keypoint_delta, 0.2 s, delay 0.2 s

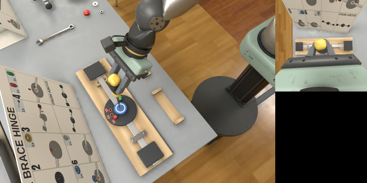R -57 564 288, -41 85 -32, -60 1 80, 33. Camera 791, 0 90 43, 100 -1 0

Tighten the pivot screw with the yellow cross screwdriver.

R502507503494500507506500491
